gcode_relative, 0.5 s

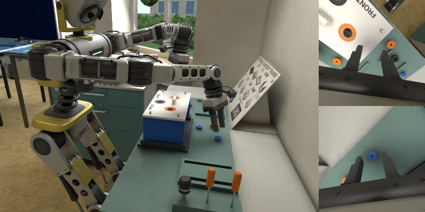R 611 -6 77, 26 -14 -96, -47 -88 0, 40. L 402 139 204, -11 -7 -99, -52 85 0, 40. Base. Camera 567 -849 496, -21 90 -39, 97 24 2

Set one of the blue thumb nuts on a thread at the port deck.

T1 G91 G1 X0.9 Y2.5 Z-1.7 A0.0 B0.0 C-0.2 S39.6
T2 G91 G1 X-3.3 Y16.8 Z-0.4 A-0.6 B0.9 C-7.7 S40.4
